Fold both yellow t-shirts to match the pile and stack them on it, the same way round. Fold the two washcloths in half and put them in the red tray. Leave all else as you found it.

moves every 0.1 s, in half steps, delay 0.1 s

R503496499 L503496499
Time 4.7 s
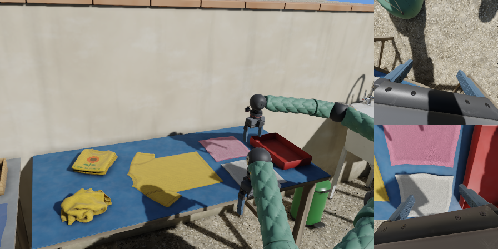C524 R603696652500600500579500561110e728656671 L574698504500600500421500439110e588679384

B500501500
B501503499
R503498499 B501507498
B501511498
B502515497
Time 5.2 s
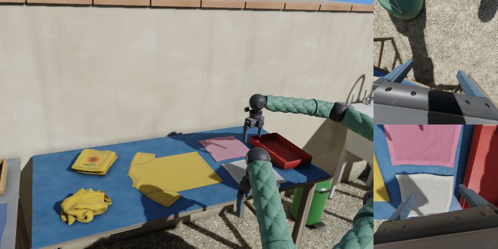C524 R602696651500600500579500561110e727656670 L573698503500600500421500439110e587679383

B503519496
B504522496
B504525495
B504528494
B504532494
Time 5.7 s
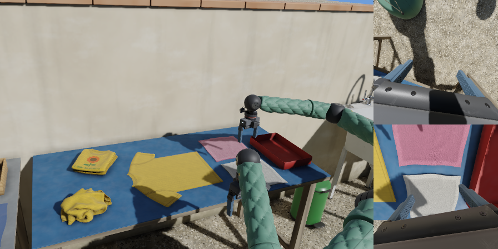C524 R595696648500600500580500560110e720656666 L563698501500600500420500440110e576679381

B505536493
B506538492
B507540492
B507544492
B507545491
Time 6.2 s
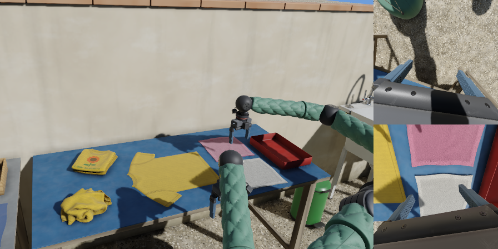C524 R582696643500600500582500557110e708656657 L545698496500600500418500443110e557679376

B507548490
B508551490
B508552490
B508553489
B508554489
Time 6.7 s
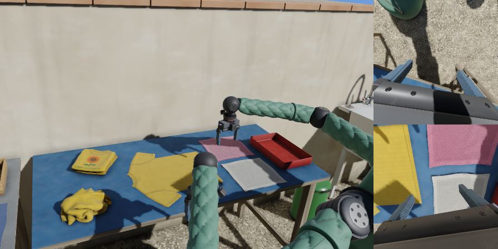C524 R564696636500600500584500554110e691656646 L522698491500600500416500446110e530679371

B509556489
B509557488
B509556488
B509557489
B509558489
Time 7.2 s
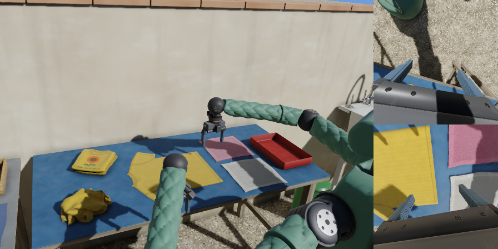C524 R544696630500600500586500551110e672656635 L496698486500600500414500449110e499679366

B509558488
B509557488
B509558488
B509557489
B509556489
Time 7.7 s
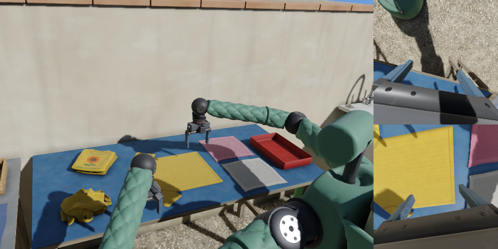C524 R523696624500600500588500547110e651656623 L470698483500600500412500453110e467679363

B508554489
B508553489
B508550490
B508549490
B507547490
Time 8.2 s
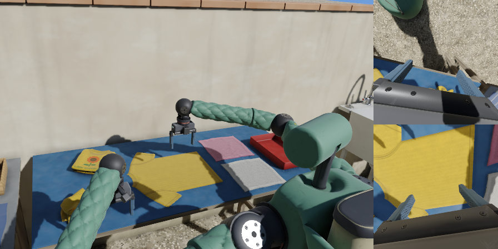C524 R503696619500600500590500544110e631656614 L445698480500600500410500456110e437679360

B506544491
B506541492
B506538493
B506536493
B505533493
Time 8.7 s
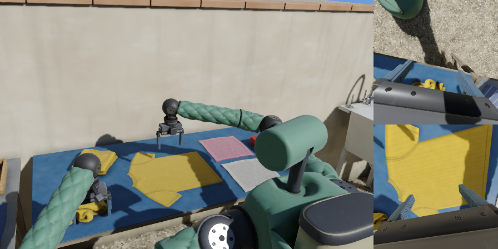C524 R488696616500600500591500541110e615656606 L425698479500600500409500459110e412679359

B504530494
B504526495
B504523495
B503519496
B502516497
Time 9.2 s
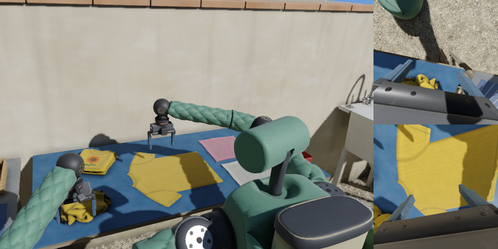C524 R478696615500600500592500539110e604656602 L412698479500600500408500461110e396679359

B502513497
B501509498
B501504499
hold
L504496500
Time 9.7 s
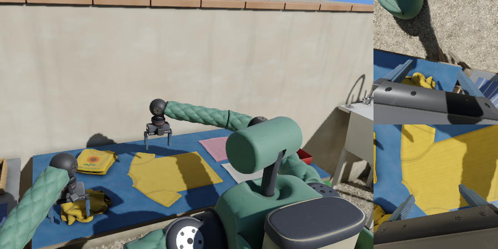C524 R474696614500600500592500538110e600656600 L407698479500600500408500462110e390679359

hold
hold
hold
hold
hold
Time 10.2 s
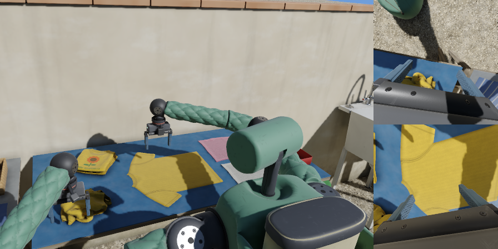C524 R474696614500600500592500538110e600656600 L407698479500600500408500462110e390679359

hold
hold
hold
L501498498
hold
L503500499
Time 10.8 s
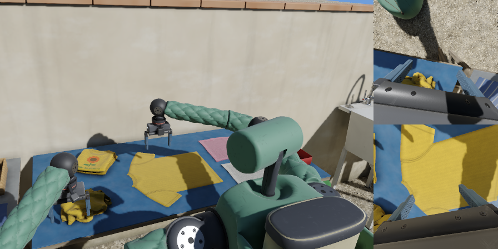C524 R474696614500600500592500538110e600656600 L407698479500600500408500462110e390679359

L504500502501502498500
L502500501
L502500501e496506507
L502500501502502501500
L502500501
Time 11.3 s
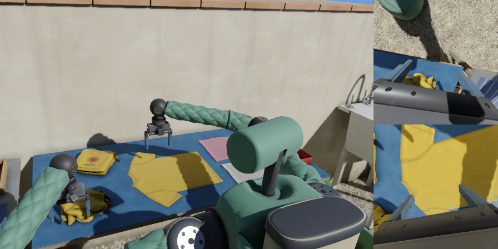C524 R474696614500600500592500538110e600656600 L407699479501600500407501463110e390680359

L502502501503502499500
L504504502e498506508
L503504504501502498500e496508512
L503504504501504498500e496506507
L503504504503504499500e498504504
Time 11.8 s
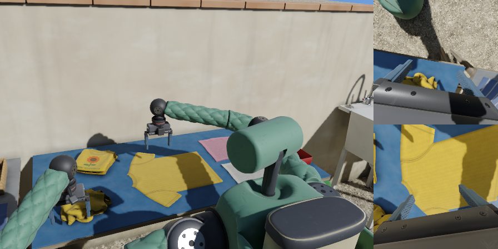C524 R474696614500600500592500538110e600656600 L407701480502600502407502465110e390683360

L503506504503504499500e498508508
L503504506504504497500e497508510
L503506506504504497500e497508510
L503508506503504499500e497508510
L502508508503504499500e496510512
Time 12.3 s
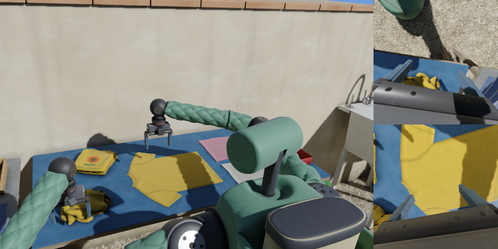C524 R474696614500600500592500538110e600656600 L407703482504600504405505468110e390686360

L504506509504506497500e497510510
L506508510504506497500e497514510
L506508510504506497500e497510514
L505510512503506499500e495512513
L507508513504506497500e495510513
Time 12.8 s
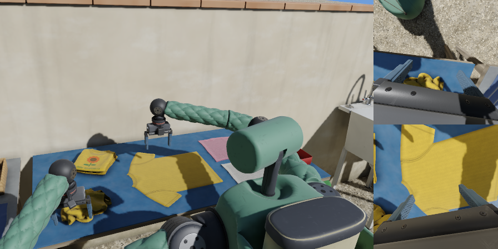C524 R474696614500600500592500538110e600656600 L408706485506600506404508473110e390691362

L508508515504506497500e494510515
L508510515504508497500e495512518
L508510515504508497500e495514518
L508508518505508498500e495514518
L510508519505508498500e495514522
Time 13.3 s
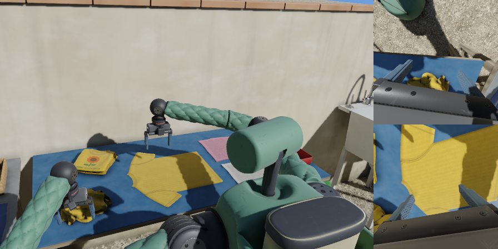C524 R474696614500600500592500538110e600656600 L409709489509599509403511480110e390696366

L512508520505510498500e495512522
L514510521504510497500e493512521
L515510524504510497500e492512528
L514510525504510500500e492512528
L514508525504510500500e492512528
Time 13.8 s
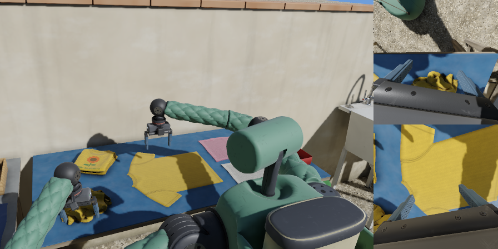C524 R474696614500600500592500538110e600656600 L412713495512599512402513489110e389702371

L515506526505510498500e493512530
L518506530505512498500e491510534
L520506531505514498500e491512534
L521506529504512500500e492514536
L520504531506512501500e493516535
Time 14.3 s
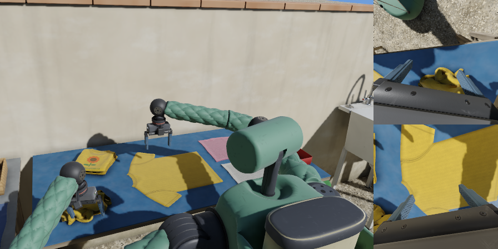C524 R474696614500600500592500538110e600656600 L416715503514598514401514500110e388706378

L520502531506514501500e494514537
L522502532506514501500
L524502536504514500500
L524502536504514500500
L524500536506514501500e494518545
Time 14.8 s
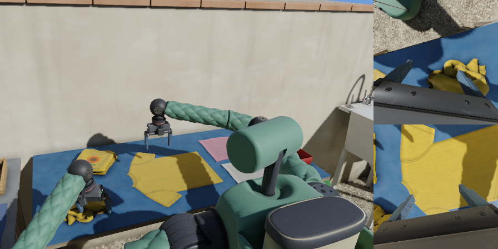C524 R474696614500600500592500538110e600656600 L421717512515597517402513512110e386708387

L525498534506514501500e494512545
L527496535505516503500e492510548
L529496536505516503500e493510551
L530498537504514502500e494510554
L535496537504516500500e496510554
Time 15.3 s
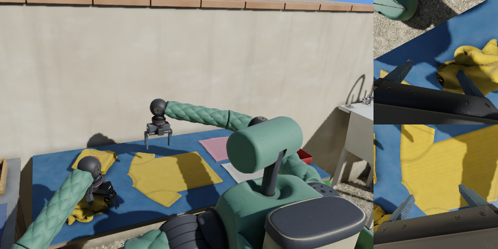C524 R474696614500600500592500538110e600656600 L427717521516597519404511526110e384710398

L538494536504516500500e496508554
L541494533504516500500e497508553
L546494533504518500500e498510558
L548492533503518499500e497506557
L553492533503518499500e498502563
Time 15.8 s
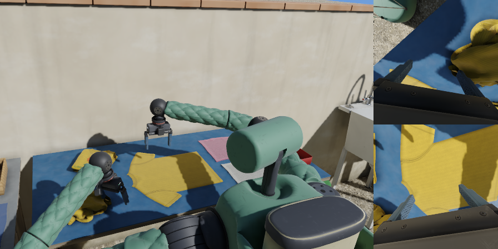C524 R474696614500600500592500538110e600656600 L437717531519596519409510541110e383710411

L556490530501516498500e498500563
L557490528501516498500e500500564
L556488527500518500500e498498563
L555488525502518501500e501494562
L556488523502518501500e500490559
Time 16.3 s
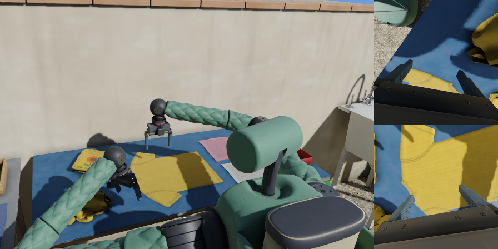C524 R474696614500600500592500538110e600656600 L451715539522596516417510555110e382709427

L555488520500518500500e502488560
L553486519499518502500e500484559
L551486518501516503500e503482558
L550486517501516503500e504480556
L549488515501516503500e505478555
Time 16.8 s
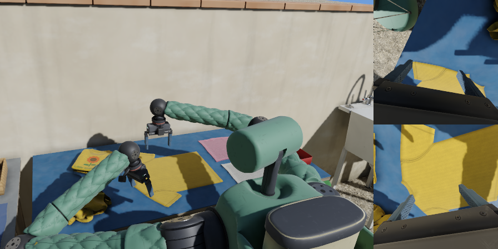C524 R474696614500600500592500538110e600656600 L464713544523596513426508567110e382704442

L545488513500516504500e504476552
L544488512500516504500e506472553
L540488510497514505500e505472550
L539490507497514505500e506470548
L537490506499514506500e506472544
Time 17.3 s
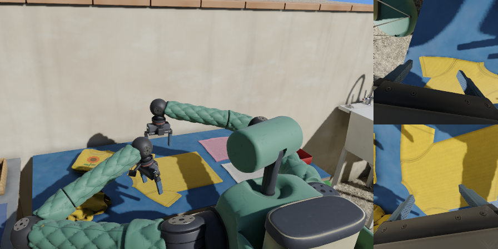C524 R474696614500600500592500538110e600656600 L475711548520598509436506577110e383696455

L536490505499512506500e507472542
L532490504499512506500e508470540
L531490505499512506500e505470537
L528490503499510506500e508470536
L526492502499510506500e509468534
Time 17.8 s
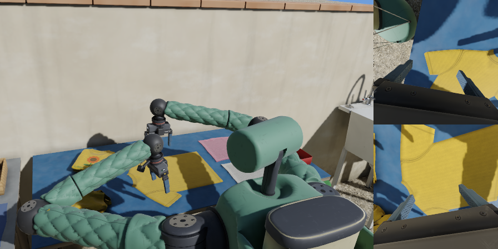C524 R474696614500600500592500538110e599656600 L483709549516599506445504583110e384687465

L524492502499510506500e506470528
L522492501499508506500e509470530
L521494500497508505500e508474527
L518494500497508505500e507474524
L515494501499508506500e507474522
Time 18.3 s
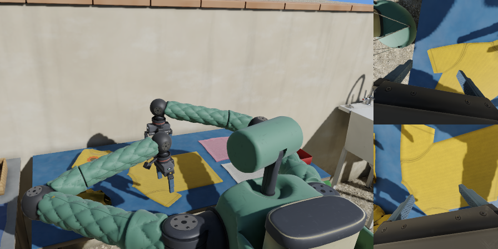C524 R474696614500600500592500538110e599656600 L489708550511599503452503587110e386678473

L516494500499506506500e508476523
L514494499499506506500e508480520
L512494499499506506500e505478516
L510496498499506506500e508482518
L510496498e505484512
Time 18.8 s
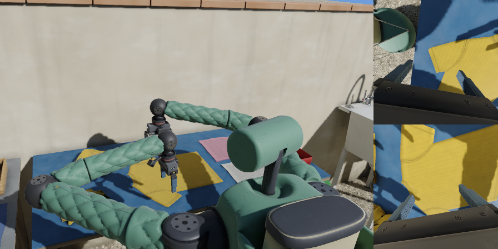C524 R474696614500600500592500538110e599655600 L492708550505600502457501590110e387670478

L510494498498504504500e503484511
L508496498498504504500e505486512
L507498499500504504500e505492512
L504494500500502504500e504492509
L505494498e506496510
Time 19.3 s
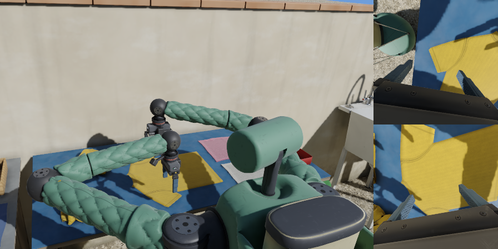C524 R474696614500600500592500538110e599656600 L493707550502600501460500592110e388665481

L505496498499502502500e503498506
Le501498507
hold
hold
hold
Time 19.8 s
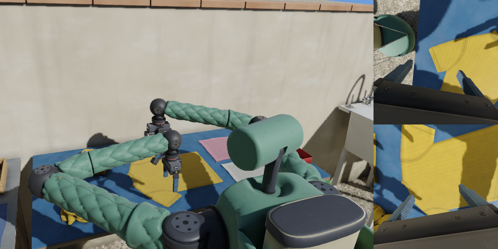C524 R474696614500600500592500538110e599655600 L493707550501600500461500592110e389662482

hold
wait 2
L504496497
L506494497
hold
hold
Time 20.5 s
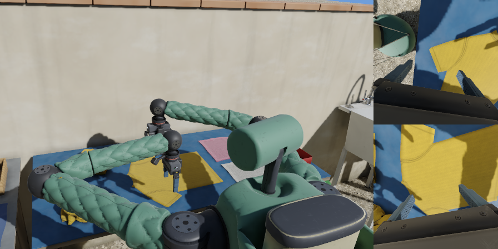C524 R474696614500600500592500538110e600655600 L494707550501600500461500592110e389662482

hold
R513496498500496500460 L503498499499500502460
R525498495500488500460 L503498499499500502460
R544498494500480500460 L503498499500500500460
R559500495500472500460
R570500492500466500460
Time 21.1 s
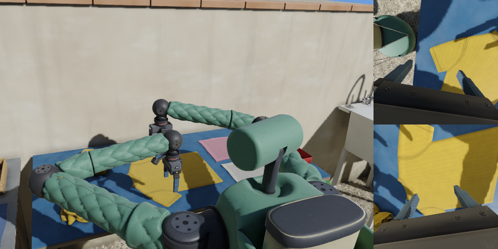C524 R479696614501600500589499545076e604656601 L494707550500600500461500592110e389662482

R573504491500464500500 L503500499
R574506489500462500500e563514504 L501502498501500503460
R571508490500464500500e560512502 L501504498501500503468
R571510490498464499500e561514501 L501504498500500500500
R569512489498464499500 L501506498
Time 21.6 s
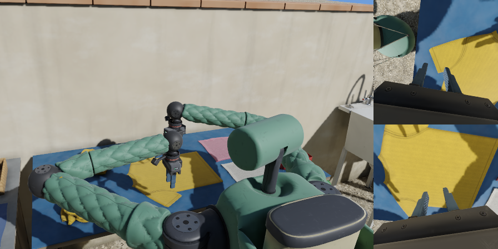C524 R497698612500600501570499571036e622658602 L494708550499600500461500592038e389662482

R567514488498464499500 L501506498
R568514487500464500500 L502506496
R570516488500464500500 L501506498
R570516488500462500500 L501508498
R568518487500462500500 L501510498
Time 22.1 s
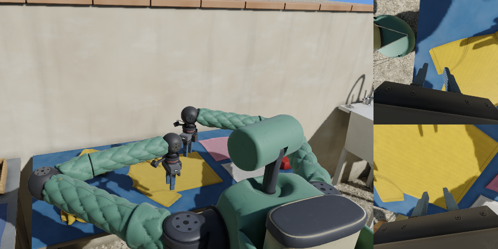C524 R514702609500600500543500590036e640661601 L493710549500600500461500592038e389664481

R568520484498464499500e559514491 L501510498
R565520485498464499500 L501510498
R565520485500464500500 L501512498
R565522485500464500500 L500514496
R565522485500464500500 L499512497
